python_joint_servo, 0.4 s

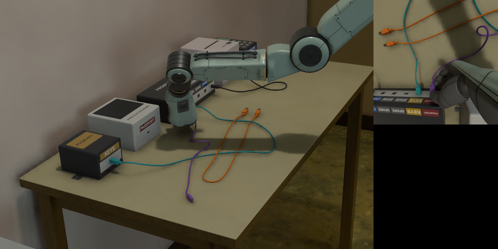R joints 10 40 49 -31 -81 -113, 702 -287 51, 19 -91 -36, -17 33 -93, 0, tips 23 51 147, 28 89 151, 7 49 77, -13 45 71. Torso joints 665. Base. Camera 746 1461 805, -3 -91 -42, -100 6 -5
arm.servo_j([0.182, 0.695, 0.851, -0.546, -1.407, -1.969])
arm.gripper.move(0.000)
arm.move_thumb(0.023, 0.051, 0.147)
arm.move_index(0.028, 0.089, 0.151)
arm.move_middle(0.007, 0.049, 0.077)
arm.move_ring(-0.013, 0.045, 0.071)
torso.move(0.665)
base.move(0.000, 0.000, 0.000)

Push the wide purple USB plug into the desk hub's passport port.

arm.servo_j([0.182, 0.696, 0.849, -0.545, -1.405, -1.973])
arm.move_thumb(0.032, 0.052, 0.147)
arm.move_index(0.028, 0.088, 0.151)
arm.move_ring(-0.013, 0.045, 0.070)
base.move(0.000, 0.000, 0.001)
